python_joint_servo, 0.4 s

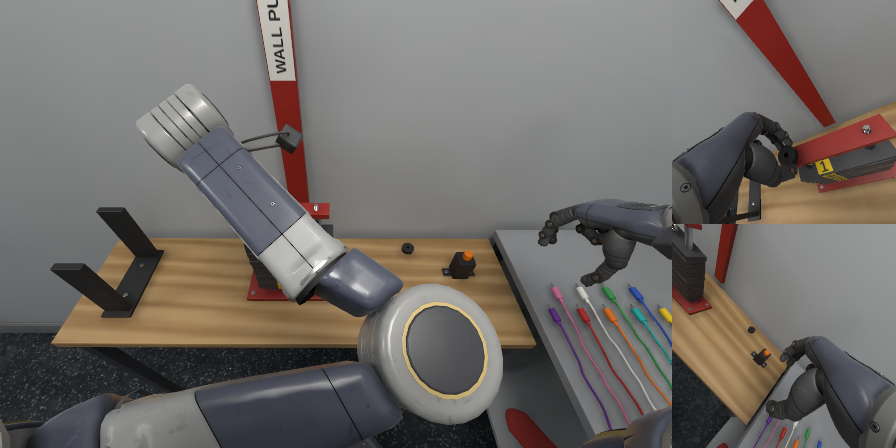R joints 95 73 -57 116 87 -89 0, 376 -366 1052, 0 1 -100, 96 26 0, 63, tips 15 7 124, 24 86 125, 7 86 125, -10 40 66, -21 39 60. L joints -65 91 71 109 -76 -77 -34, 495 155 1062, 1 0 -100, -98 -19 -1, 27, tips 15 -26 125, 24 -67 127, 7 -68 127, -10 -40 66, -21 -39 60. Torso joints 560. Base. Head 0 48. Camera 112 -2 1420, 67 0 -74, 0 -100 0
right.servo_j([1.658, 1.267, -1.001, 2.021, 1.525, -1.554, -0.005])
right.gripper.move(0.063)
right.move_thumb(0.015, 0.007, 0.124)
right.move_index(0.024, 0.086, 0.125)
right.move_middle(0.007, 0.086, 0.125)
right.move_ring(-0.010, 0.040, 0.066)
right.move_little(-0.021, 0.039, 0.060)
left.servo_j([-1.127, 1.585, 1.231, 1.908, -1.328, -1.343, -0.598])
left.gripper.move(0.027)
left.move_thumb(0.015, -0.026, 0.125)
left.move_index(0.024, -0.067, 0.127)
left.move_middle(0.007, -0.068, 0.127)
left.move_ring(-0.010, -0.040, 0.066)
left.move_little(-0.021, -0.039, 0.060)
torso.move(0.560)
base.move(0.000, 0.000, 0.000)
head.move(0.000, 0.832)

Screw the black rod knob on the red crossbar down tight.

right.move_index(0.024, 0.086, 0.126)
left.servo_j([-1.091, 1.611, 1.249, 1.917, -1.262, -1.390, -0.776])
left.gripper.move(0.009)
left.move_thumb(0.019, -0.061, 0.109)
left.move_index(0.021, -0.049, 0.119)
left.move_middle(0.005, -0.052, 0.118)
left.move_ring(-0.010, -0.040, 0.063)
left.move_little(-0.021, -0.039, 0.057)
head.move(0.002, 0.832)
